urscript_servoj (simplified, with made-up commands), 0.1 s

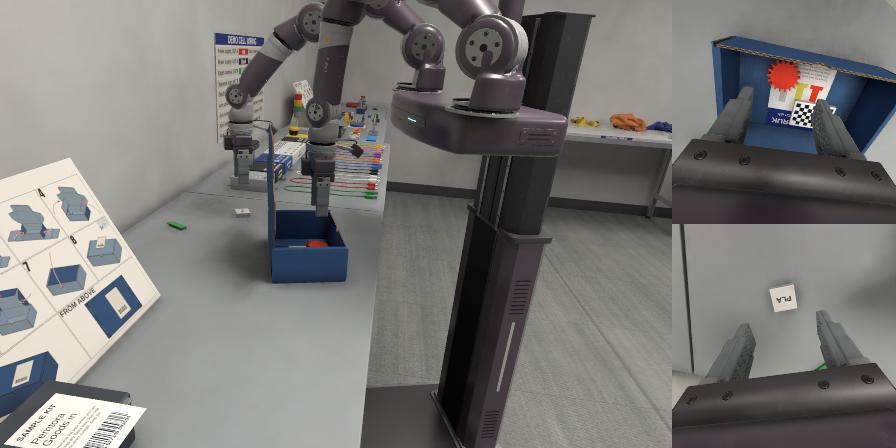R joints 13 49 52 40 0 40 -25, 515 -296 120, -1 1 -100, -19 98 1, 70. L joints -41 45 31 97 2 7 40, 322 -36 122, -1 0 -100, -3 100 0, 67. Torso joints 870. Base. Camera 463 995 478, -16 -92 -36, -99 15 6
right: servoj([0.2329, 0.8576, 0.9043, 0.6964, 0.0070, 0.6921, -0.4298])
right: rq_move(66)
left: servoj([-0.7072, 0.7880, 0.5350, 1.6918, 0.0356, 0.1297, 0.7006])
left: rq_move(74)
set_torso([0.870])
set_base([0.000, 0.000, 0.0000])

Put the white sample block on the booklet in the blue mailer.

right: servoj([0.2310, 0.9373, 0.8801, 0.6579, 0.0076, 0.6757, -0.4284])
left: servoj([-0.7068, 0.7889, 0.5339, 1.6902, 0.0356, 0.1318, 0.7002])
